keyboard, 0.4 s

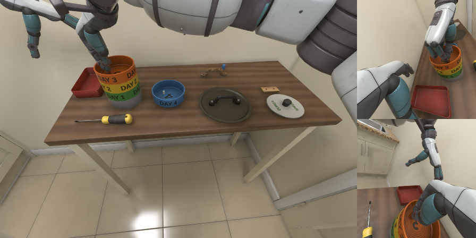R -243 241 441, -1 100 1, -75 -1 66, 0, tips 21 49 153, 25 65 155, 9 54 90. L -403 223 522, 0 100 0, -78 0 -62, 119, tips 21 30 142, 30 -146 143, 6 -146 144. Base. Camera 396, 0 76 65, 100 0 0

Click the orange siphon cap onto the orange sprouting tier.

R> f12 s1 thumb 1 7 -3 index 1 -6 -2 middle 0 1 -5
